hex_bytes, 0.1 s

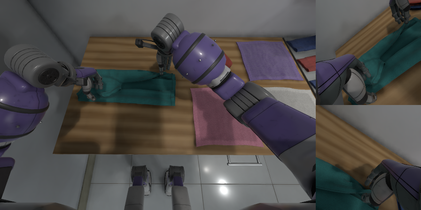R 17 453 373, -3 97 -25, 12 25 96, 21, tips 15 29 124, 21 65 125, 4 65 125, -13 65 122. L -235 426 245, -2 98 -20, -10 -20 -97, 42, tips 14 -19 124, 21 -75 125, 4 -75 125, -12 -76 122. Base. Head 0 66. Camera 1262, 0 91 41, 100 0 0

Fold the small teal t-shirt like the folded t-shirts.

8147F28047FF808824B5E8017EE7FF80180F80180080F7FF80080F800800800800800800800912800800800800800800800800800800800800800800800800800
